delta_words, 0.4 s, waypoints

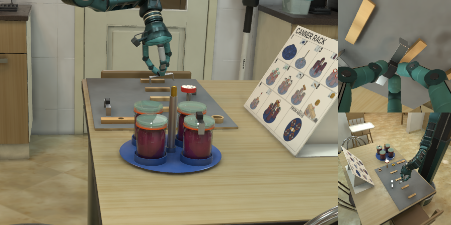R -7 419 1790, 16 98 11, -29 -6 95, 12, tips 0 -19 154, 10 6 153, -10 6 154. Base. Camera 509, 2 30 95, 100 -5 0

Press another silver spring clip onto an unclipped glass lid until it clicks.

R right 96 up 18 near 59 tipaway 8 cw 43 close 12t500517492i491495495m508495496 B500500500
